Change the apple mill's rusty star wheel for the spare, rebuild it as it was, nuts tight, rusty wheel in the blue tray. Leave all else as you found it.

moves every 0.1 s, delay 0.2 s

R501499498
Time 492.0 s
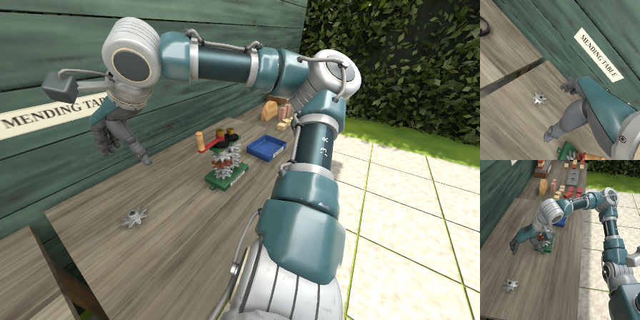C536 R436556330501600500406501535096t515488623i521606624m504606625r487607622l472604602e539521337 E430536

hold
Ri501500500r500489501l500498501
R500500499i502500500m501500500r500458494l502476507
Ri502500500m502500500r502437467l506446496
Rm502500500r503449447l507439468
Rr502477457l505462455
Rl501489465
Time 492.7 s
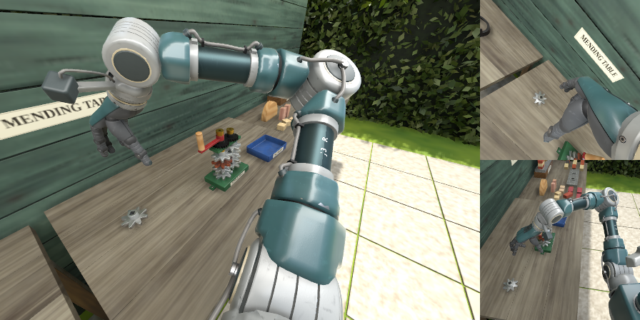C536 R436556330501600500406501535096t515488623i523605624m506606625r489543590l477550597e539521337 E430536

Rl500500486
Rr500500498l501500497
R501496498r500500498l501500498
R501489498r500500498e501493501
R500480498r500500498l500500498e501484501
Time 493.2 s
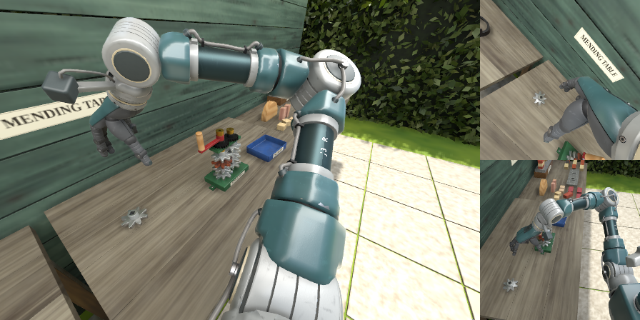C536 R436556330501600499406501535096t515488623i523606624m506606625r490539569l479538563e539521337 E430536

R500474499r500500498e501478501
R500474499l500500499e501478501
R501476499r500501499l500501499e501479501
R501482498r500501499e501483502
R500490498e501492503
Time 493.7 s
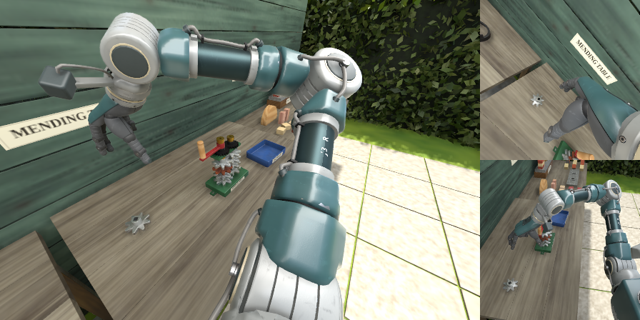C536 R436555330501600500406501535096t515488623i523606624m506606625r490539567l479539560e539520337 E430536

R500497499e501500502
hold
hold
hold
hold
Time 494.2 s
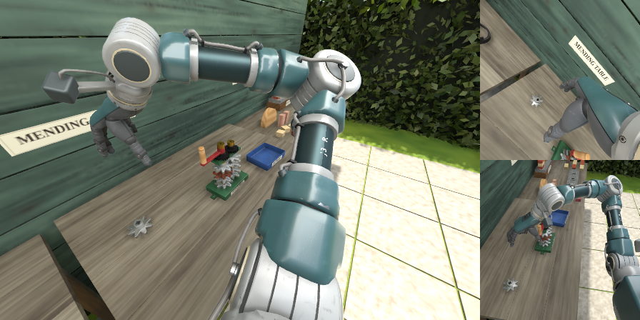C536 R436556330501600500406501535096t515488623i523606624m506606625r490540566l479539560e539521337 E430536

B498499493
B495496479
B492493462
B488490447
B485489436
B483488428
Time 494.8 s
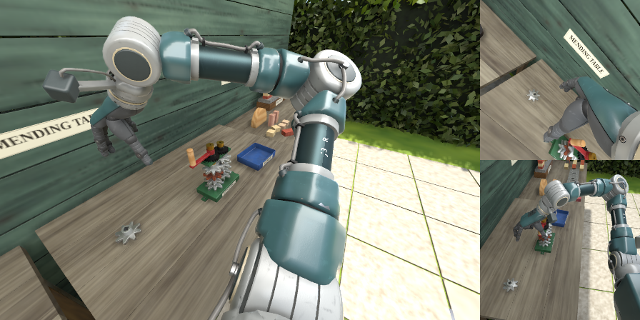C536 R437556330501600500406501535096t515488623i523606624m506606625r490540566l479539560e540521337 E430536

B483487425
B483487426
B484488431
B486490439
B489492451
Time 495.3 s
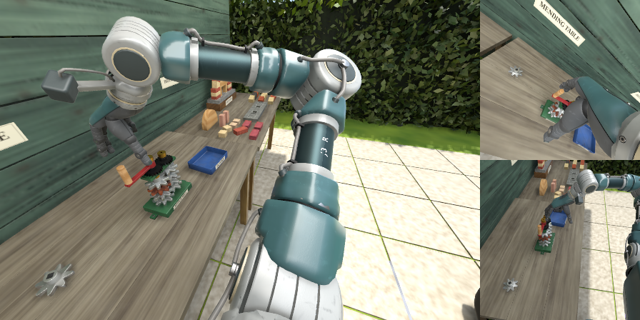C536 R436556330501600499406501535096t515488623i523606624m506606625r490540566l479539560e539521337 E430536

B492494467
R499500498 B496497484
hold
hold
hold
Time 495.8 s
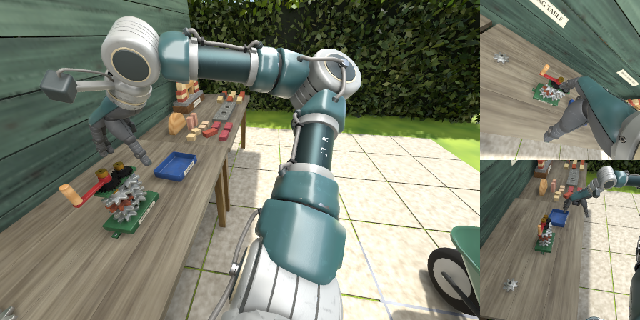C536 R436555330500600500406501535096t515488623i523606624m506606625r490540566l479539560e539521337 E430536

hold
hold
hold
hold
hold
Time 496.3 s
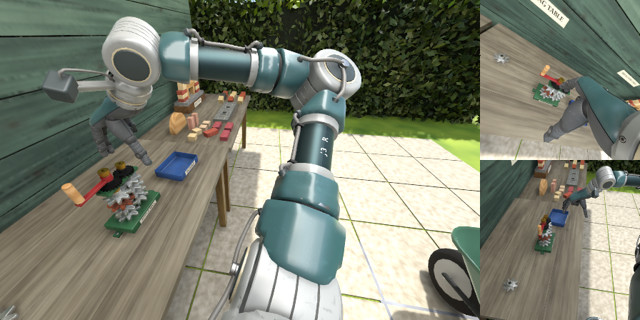C536 R436556330501600500406501535096t515488623i523606624m506606625r490540566l479539560e539521337 E430536

E504501
E523503
E553507
E589512
E617516
E631518
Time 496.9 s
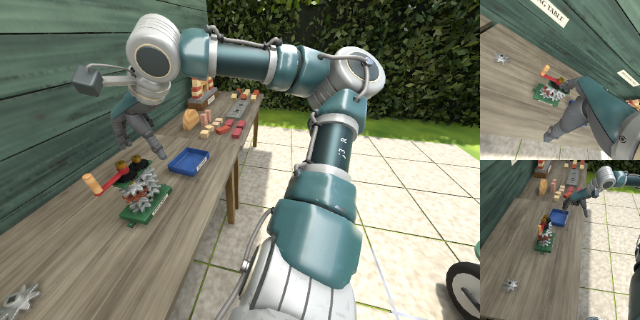C538 R454555339501600499413501550096t515488623i523606624m506606625r490540566l479539560e556520329 E440537

E628518
E608515
E573510
hold
hold
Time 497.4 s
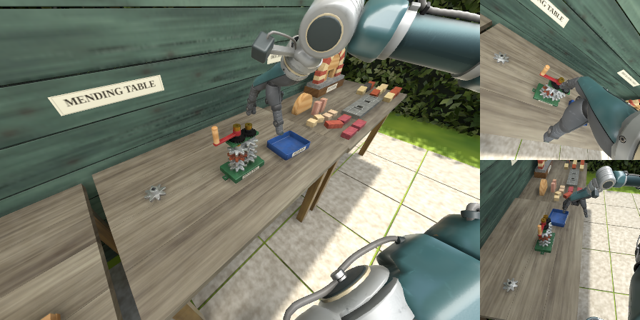C542 R524553346500600499457501590096t515488623i523606624m506606625r490540566l479539560e603519280 E474542

hold
hold
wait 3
R500499499
R502500500500501500500
R506500502500502501500
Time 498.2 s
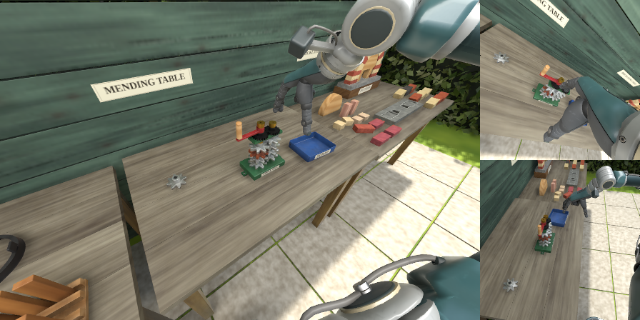C543 R531553345500600499462501593096t515488623i523606624m506606625r490540566l479539560e606519274 E477542

R511500503500504502500
R516500505501505503500e509515496
R519502507501506504500e510518495
R521503508500507504500e510520496
R522506509499508505500e510524498
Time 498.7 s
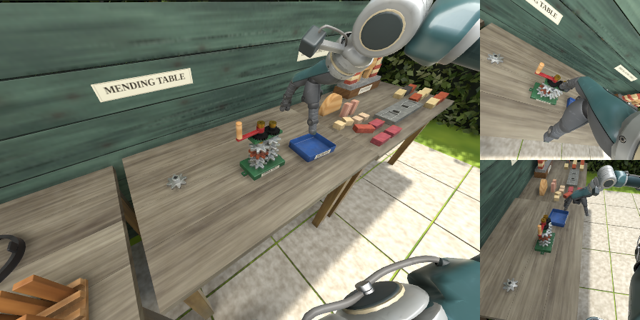C543 R537554348496600500469499595096t515488623i523606624m506606625r490540566l479539560e609524273 E477542

R523508511499509505500
R522511512499509506500
R521513512498508505500e508532504
R517516513498507505500e506533507
R512518514498507505500e503534511
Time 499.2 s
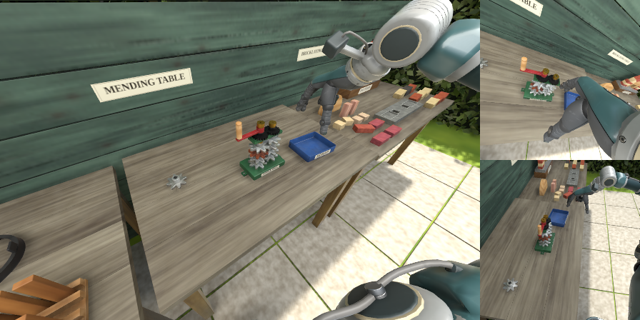C543 R549559354486599499483499599096t515488623i523606624m506606625r490540566l479539560e614537273 E477542

R506519515497506505500e500532515
R501519516497504504500e497529519
R495518517497503503500e494524520
R490517517497502501500e491521522
R485515516e489518525
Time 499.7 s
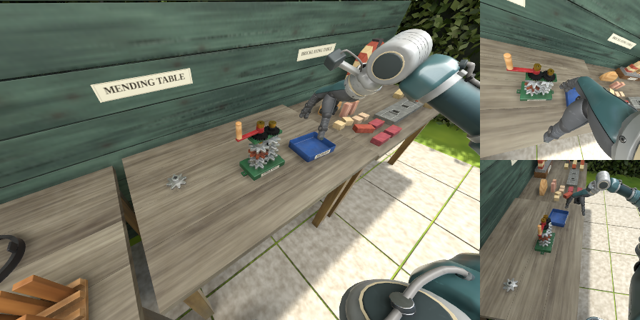C543 R551568362477597495492503600096t515488623i523606624m506606625r490540566l479539560e613553281 E477542

R481512516498501498500
R478508516499500497500
R476505516500500496500e482509528
R476501515501499495500
R478496513502500494500
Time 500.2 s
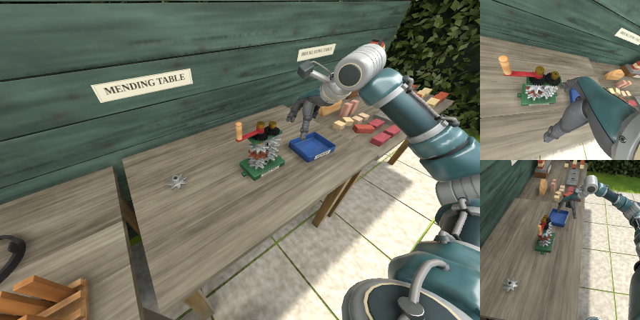C543 R542575371480598492493507600096t515488623i523606624m506606625r490540566l479539560e604564296 E477542

R478496511502500494500e485489520
R480493510502500493500
R484490509503500493500
R485491508503500494500
R488492507503500494500
